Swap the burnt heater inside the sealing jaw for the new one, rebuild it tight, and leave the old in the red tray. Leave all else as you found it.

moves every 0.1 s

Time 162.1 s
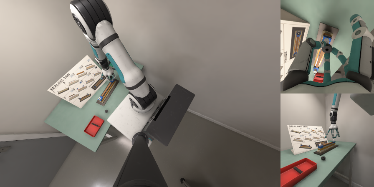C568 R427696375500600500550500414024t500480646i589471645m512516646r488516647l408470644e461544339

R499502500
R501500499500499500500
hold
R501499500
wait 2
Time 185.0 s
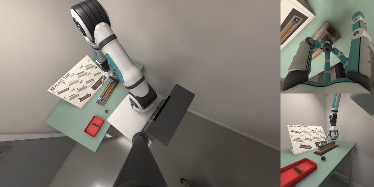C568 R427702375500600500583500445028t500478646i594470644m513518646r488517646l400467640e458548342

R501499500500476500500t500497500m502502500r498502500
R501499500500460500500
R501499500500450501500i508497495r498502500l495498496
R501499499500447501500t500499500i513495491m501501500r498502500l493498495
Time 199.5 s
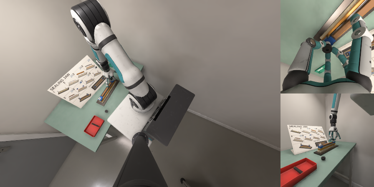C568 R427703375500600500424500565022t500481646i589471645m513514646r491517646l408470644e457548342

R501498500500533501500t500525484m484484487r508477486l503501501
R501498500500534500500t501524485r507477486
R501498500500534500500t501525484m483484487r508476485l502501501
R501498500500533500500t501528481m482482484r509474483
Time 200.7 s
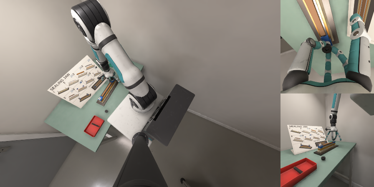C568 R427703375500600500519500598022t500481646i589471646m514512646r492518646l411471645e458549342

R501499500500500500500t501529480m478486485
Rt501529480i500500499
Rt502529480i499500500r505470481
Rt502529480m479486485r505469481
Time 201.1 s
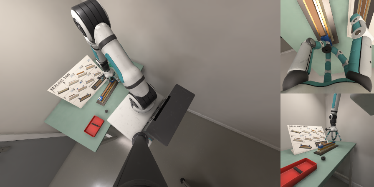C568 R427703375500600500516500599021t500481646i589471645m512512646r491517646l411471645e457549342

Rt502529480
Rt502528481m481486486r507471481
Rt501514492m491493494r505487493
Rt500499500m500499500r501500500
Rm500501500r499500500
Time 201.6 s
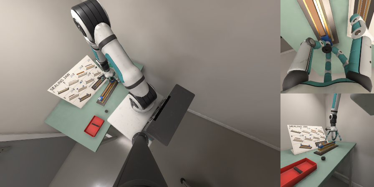C568 R427703375500600500516500599024t500479646i589471645m514513646r492519646l411471645e457549342

Rr499500500
Rt500500499m499501499r498500499
Rt500499499m499501499r498500499
Rt500495500i503499499m502505500r495503500l497499499
Rt500494500i512496493m502508500r493504500l487496493
Ri513496492r495503501l484495490
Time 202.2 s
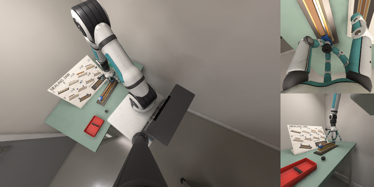C568 R427703375501600500517500599033t500474646i593470643m515518646r487521646l407470644e457549342

Rt500499500i513496492r497501500l484495489
Ri511497492l489496492
Ri509497493r499499500l491497493
Ri508497494m499500501
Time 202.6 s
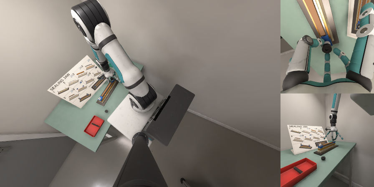C568 R427703375501600500517500599038t500473646i607465634m517522646r484522646l390464632e457549342

Ri505498496l497499497
Rt500498500m500501500r499501500
R501495500t500496501i501500499m502503500r498503501l498499498
R501488500l497499497
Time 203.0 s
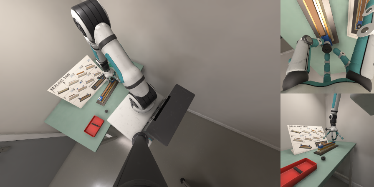C568 R427702375501600500517500599041t500471646i612463630m516523646r483523646l389464631e457548342

R501482499501500501500r499502500
R501479498501499501500t500499500l499500499
R500482492500495500500l499500499
R499489483499489500500
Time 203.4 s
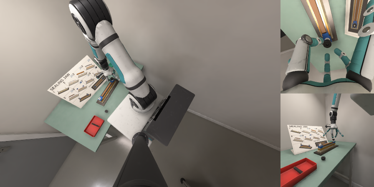C568 R426694374500600500514500599045t500469647i613463629m518525647r482524646l389464631e461543337

R498496472500482500500l498499498
R496500462500475500500
R495503453500470500500
R495505449500468500500
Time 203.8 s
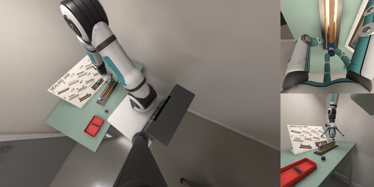C568 R424694359500600500479500598045t500469647i613463629m518525647r482524646l387463629e458540330

R495508447500466500500
R495509447499466500500
R495510447499466500500
R495511448499466500500
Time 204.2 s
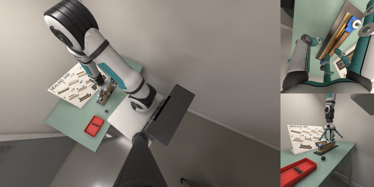C568 R421698336500600501435500576045t500469647i613463629m518525647r482525646l387463629e452540320

R495512448499466500500
R495513448499467501500
R495514449499467501500
R495515450499467500500
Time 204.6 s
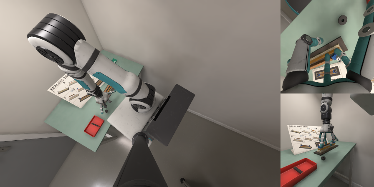C568 R419704314500600500406500535045t500469647i613463629m518525647r482525646l387463629e444543308

R495515456499471500500
R496515463499476501500
R498513473499482501500
R499511483500489500500
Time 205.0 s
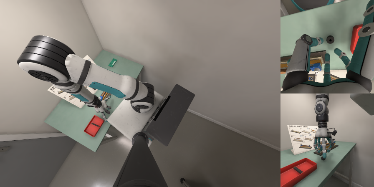C568 R417711298500600500400500499045t500469647i613463629m518525647r482525646l387463629e437548298

R500507492500495500500
R500503497
hold
hold
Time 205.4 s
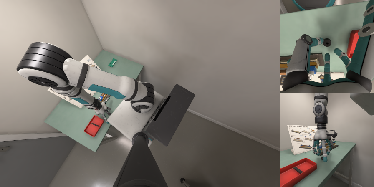C568 R416713296500600500400500494045t500469647i613463629m518525647r482525646l387463629e435550296

hold
hold
hold
R502505500t500502500m499499500r501499500
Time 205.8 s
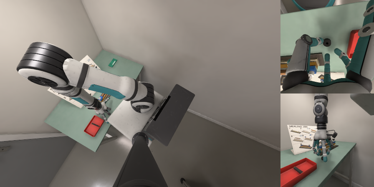C568 R416713296500600500400500494045t500469647i613463629m518525647r482525646l387463629e435550296

R502511500t500504499i499500501m498497499r502497499l501500501
R502515500t500502500i501500500m499499500r501499500l500501500
R501516500l500501500
R501513501t500499500l499500499
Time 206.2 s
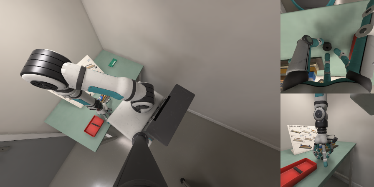C568 R416720296500600500400500494042t500472647i613464629m517524647r483523646l389465631e431555296

R501509501l497499497
R502504500
R502501500l497499497
Rl498499498
hold
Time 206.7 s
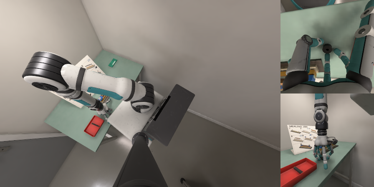C568 R416722296500600500400500494042t500471646i612464630m517524647r483523646l388464630e429558296

Rl499499499
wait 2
Rt500503500m498497500r502498500
Rt500506500m497496500r504495500
Rt500509500m497495500r503496500
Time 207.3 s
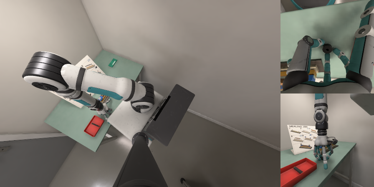C568 R416722296500600500400500494035t500475646i612464630m515521647r485521647l387463629e429558296

Rt500504500m497495500r503496500
Rt500504500m497495500r503496500
Rt500501499i501499499m499499499r500499499
Rt500505498i500499500m497497498r502497498l502501501
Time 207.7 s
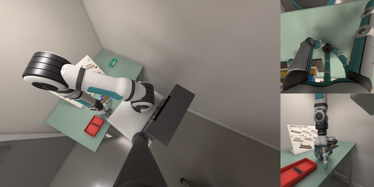C568 R416722296500600500400500494027t500479646i612464630m513517647r487518646l387463629e429558296

Rt500508496i497501503m496495496r504494496l505502504
Rt500509496i493502506m495493496r505493497l506502505
Ri493503506l506502505
Ri493502506l506502505
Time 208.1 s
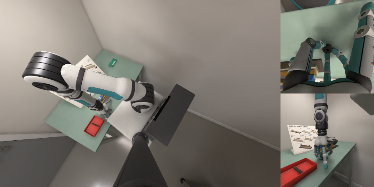C568 R416722296500600500400500494024t500481646i606466636m512516646r488517646l394466635e429558296

Ri494502505l506502505
R501496500i494502504l506502504
R501491500i497501502m496495497l506502504
R501482501500498500500l507502504
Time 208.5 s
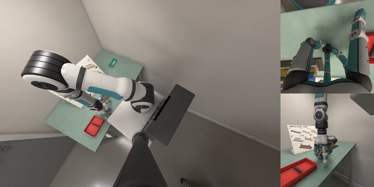C568 R416719296500600500400500494024t500481646i597468642m512516646r488517646l401468640e430556296

R501472502500496500500i502500499l507502504
R499464504500489500500r505494496l507502504
R497458508500477500500l507502504
R494460513500466500500
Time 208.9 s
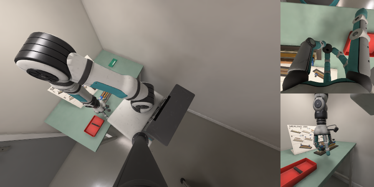C568 R415704298500600500405500470024t500481646i599468641m512516646r488517646l409470644e440544297

R493467517500459500500
R491474518500454500500
R491480518500452500500
R491486518500452500500
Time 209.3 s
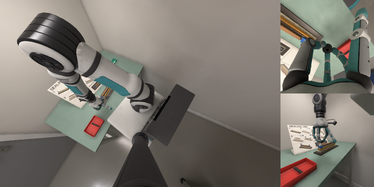C568 R411694306500600500444499417024t500481646i600468640m512516646r489517646l411471645e449537301

R492490518500452500500
R491492518501452500500
R492495518501452500500
R492498518500452500500
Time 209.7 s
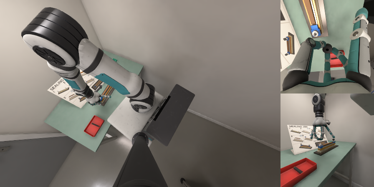C568 R407691313500600500512500401024t500481646i600468640m512516646r489517646l411471645e450536304

R492500519500452500500
R491502519500451500500
R492505517501454500500
R493508516501459501500
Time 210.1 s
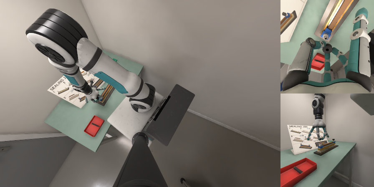C568 R403693321501600500572500431024t500481646i600468640m512516646r489517646l411471645e448539308

R496509512500468501500
R498509507500480500500
R500506504500490500500
hold
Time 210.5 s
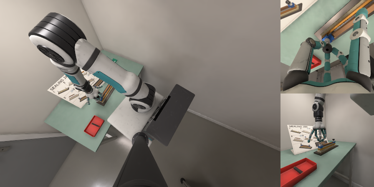C568 R402697324501600500588500452024t500481646i600468640m512516646r489517646l411471645e445542311

Rt500508496m495496498
R501499500
hold
hold
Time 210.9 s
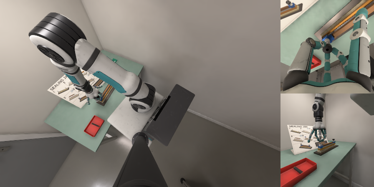C568 R402697324500600500588500452024t500481646i600468640m512517646r488517646l411471645e445542311

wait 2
R501500500
hold
R501502500
R502504500
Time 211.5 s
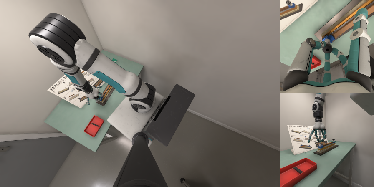C568 R401697324500600500588500452024t500481646i600468640m512517646r488517646l411471645e444543311

R502505500
R501504500
R501504500
R502504500
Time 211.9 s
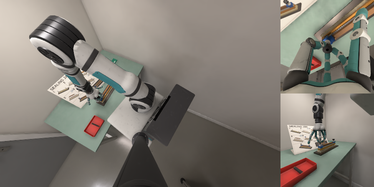C568 R401699324500600500588500452024t500481645i600468640m512517646r488517646l411471645e443544312

R502504500
R501504500
hold
hold
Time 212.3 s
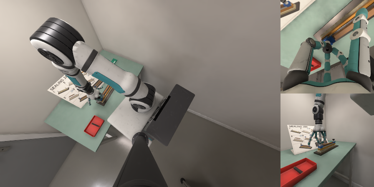C568 R402701324500600500588500452024t500481645i600468640m512517646r488517646l411471645e442546312

Rm495495496
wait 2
R501499500500502500500
R501499500500504500500
R502499501500508500500
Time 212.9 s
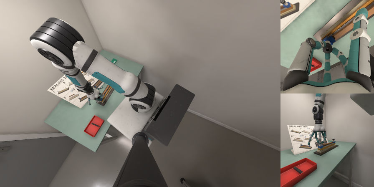C568 R402701324501600500586500450024t500481645i600468640m513517646r489517646l411471645e442546312

R502499501500516500500
R502499500500531500500
R501499500500545500500
R501499500500551500500
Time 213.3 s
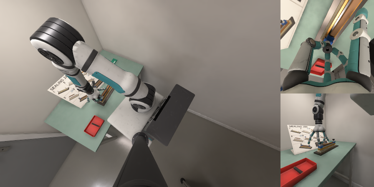C568 R402701324501600500558500418024t500481645i600468640m513517646r489517646l411471645e442546312

R502499500500553500500
R502499500500553500500
R501499500500553500500
R501499500500553500500
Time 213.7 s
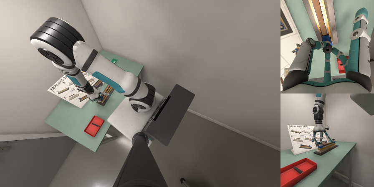C568 R402701324500600500484500401024t500481645i600468640m513517646r489517646l411471645e442546312

R501499500500553500500
R501499500500553500500m493496497r504494497
R501499500500553500500
R501499500500553500500
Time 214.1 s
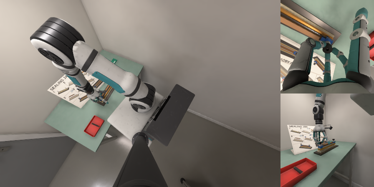C568 R402701324500600500419500441024t500481645i600468640m512517646r489517646l411471645e442546312

R501499500500553500500
R501499500500553500500
R500499500500553500500
R500499500500553500500
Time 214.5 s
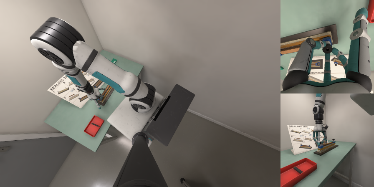C568 R402701324500600500401500515024t500481646i600468640m512517646r489517646l411471645e442546312

R501499500501553500500
R501499501501553501500
R501499501500553501500
R501499501500553501500
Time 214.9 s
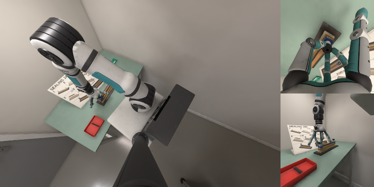C568 R402701324500600500441500580024t500481646i600468640m512517646r488517646l411471645e442545312

R501499501500553500500
R501499500500553500500
R501499501500554500500
R501499501500554500500
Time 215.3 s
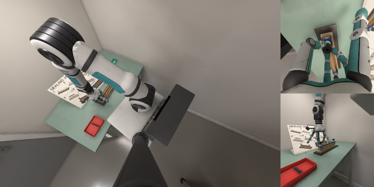C568 R402701324500600500515500599024t500481646i600468640m512517646r488517646l411471645e442546312

R501499501500553501500
R502499501500553501500
R502499501500553500500m496496497
R502499500500553500500
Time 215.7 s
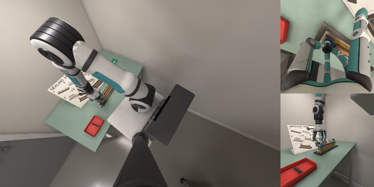C568 R402701324500600500580500560024t500481646i600468640m512517646r488517646l411471645e442546312

R502499500500553500500
R502499500500553500500
R502499501500540500500
R502499500500519500500
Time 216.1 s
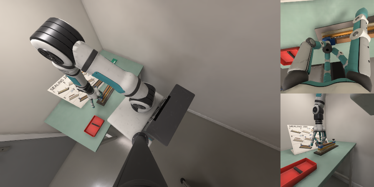C568 R402702324500600500600500493024t500481646i600468640m512517646r488517646l411471645e442546312

hold
hold
hold
Rm495496498
R502499501500499500500t500504498m497498499r502497498
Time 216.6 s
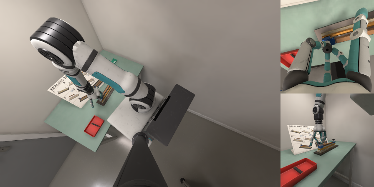C568 R402702324500600500599500489024t500481646i600468640m512517646r489517646l411471645e442546312

Rt500499500m500500499r500501500
R502499500500498500500m500501500
R502499500500496500500m501501500r500501500
R501499500500492500500t500499500m501501500r500501500
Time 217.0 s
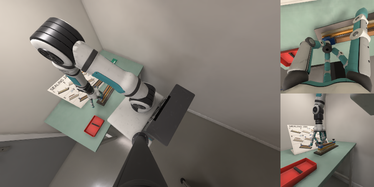C568 R402701324500600500600500493027t500479646i600468640m513518646r488518646l411471645e442546312

R501499500500484500500m501502500r499502500
R501499500500469500500t500498500m501502500r499502500
R501499500500455500500t500498499r499502500
R501499501500449500500t500498499r499501500
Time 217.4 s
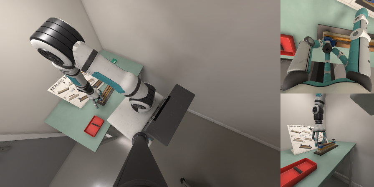C568 R402701323500600500590499543032t500477646i600468640m514519646r486520646l411471645e442546312

R502499501500447500500t500498500i504499497m501501500l493498496
R502499501500447501500i508497493r499500500l487496492
R501499500500447501500t500498501l482494488
R501499500500447500500i506497495m501501501l485495490
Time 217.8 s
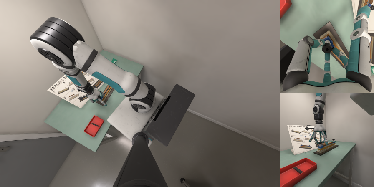C568 R402701324500600501534500594034t500475646i603467638m515520646r486520646l397466637e442545312

R501499500500447500500i511496490l489496491
R502499500500447500500i510497491r499501500l494498495
R502499500500447500500l497499497
R501499500500447500500l497500498
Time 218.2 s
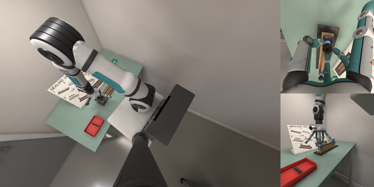C568 R402701323499600500457500591036t500474646i609465633m515521647r485521646l390464632e442545312

R501499500500447500500i502499498l496499496
R501499501500447500500i502499498l497499497
R502499501500447500500
R502499500500447500500
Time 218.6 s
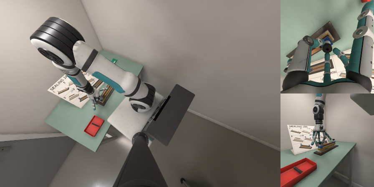C568 R402701324500600500406500534036t500474646i608465633m515521647r485521646l387463629e442545312

R501499500500447500500i504499496
R501499500500447500500
R501499500500447500500
R502499500500447500500i502499498
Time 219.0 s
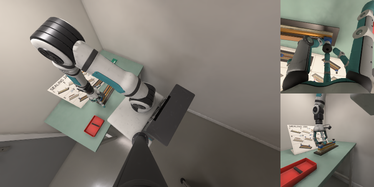C568 R402701324500600499409500458036t500474646i608465633m515521647r485521646l387463629e442545312

R501499500500447500500
R501499500500447500500
R501499500500447500500
R502499500500447500500i504499496
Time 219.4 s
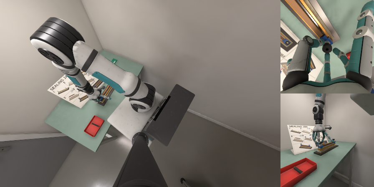C568 R402701323501600499465500406036t500474646i608465634m515521647r485521646l387463629e442546312

R502499501500447500500
R501499501500448501500
R501499500500448501500
R501499500500447500500
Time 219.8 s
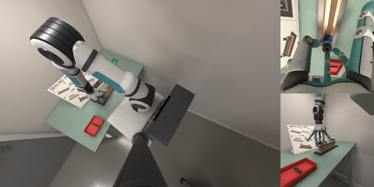C568 R402701324500600500541500409036t500474646i608465634m515521647r485521646l387463629e442545312

R501499500500447500500
R501499500500447500500
R502499500500461500500
R502499500500482501500
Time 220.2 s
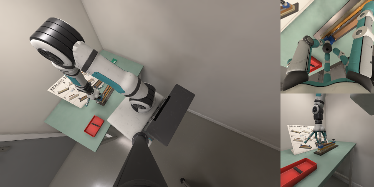C568 R402701323501600500587500452036t500474646i608465634m515521647r485521646l387463629e442545312

hold
R501499501500500500500
hold
Ri505498495m499499500
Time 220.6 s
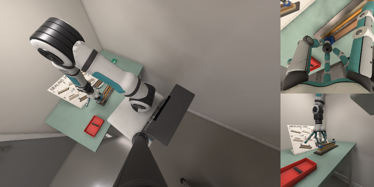C568 R402701324500600500588500452036t500474646i608465634m515521647r485521646l387463629e442545312

Rt500503501m497496500r502498501
Rt500504500r502497500
R502499500500502500500t500505500i504499496m497495500r503496500
R502499500500503500500t500505500r503495500
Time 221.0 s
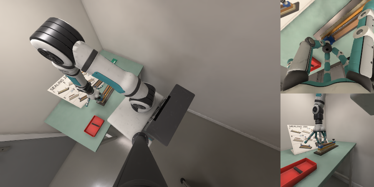C568 R402701324501600500587500451028t500478647i609464633m513517647r487518647l387463629e442545312

R501499500500506500500t500503499i503499497m498497498r501498499l501500501
R501500500500511500500t500506497i501500499m496496497r502497498l505502504
R501500500500524501500t500506496i497501503m496495496r502497497l506502505
R501499500500540501500t500508497i495502504m494494497r503495498l506502505
